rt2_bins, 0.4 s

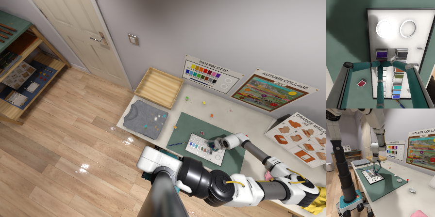R 310 -286 838, 1 14 -99, -85 52 6, 0, tips 0 -8 197, 4 5 197, -5 2 198. Base. Camera 23 13 2038, 33 15 -93, 40 -92 0

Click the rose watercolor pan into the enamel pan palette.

0 129 130 142 128 129 130 255 128 127 128 129 129 129 127 129 128 128 128 128
